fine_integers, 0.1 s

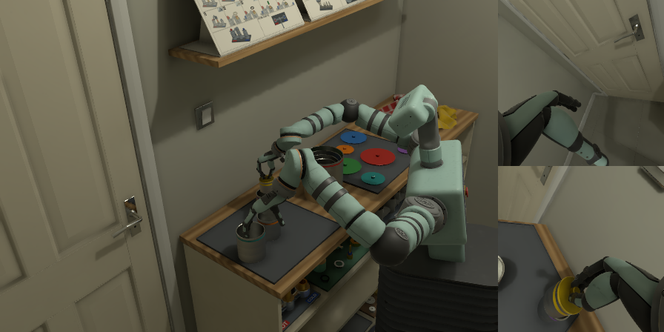R 648 -83 172, 0 0 -100, 100 -6 0, 7, tips 13 28 104, 21 47 105, 6 50 106. L 473 466 365, 0 0 -100, -80 -61 0, 81, tips 13 10 103, 18 -89 104, 3 -90 105. Base. Camera 119 1462 1168, 31 -81 -50, -94 -33 -6
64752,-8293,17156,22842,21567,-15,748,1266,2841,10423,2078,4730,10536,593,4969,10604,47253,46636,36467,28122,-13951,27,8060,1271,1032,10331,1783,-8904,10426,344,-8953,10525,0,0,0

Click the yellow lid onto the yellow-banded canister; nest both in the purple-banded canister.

66132,-10483,15997,23216,21165,-37,0,1391,4359,9907,1832,4113,10236,517,4091,10229,47241,46680,36451,28127,-13950,13,8060,1270,1032,10331,1784,-8904,10426,344,-8953,10525,0,-9,0
